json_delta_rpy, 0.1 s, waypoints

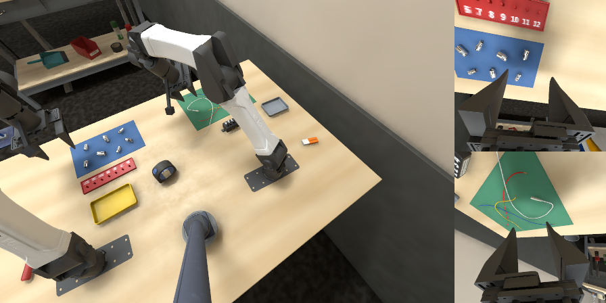R 446 -153 90, 20 -48 -86, 37 84 -39, 55. L 397 295 108, -1 -2 -100, -5 100 -2, 75. Camera -89 -44 596, 43 -22 -87, -46 -89 0

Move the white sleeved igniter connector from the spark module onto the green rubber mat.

{"right": {"position": {"x": -5.5, "y": 3.1, "z": 15.5}, "rotation": {"roll": -0.8, "pitch": -3.1, "yaw": -0.4}}}
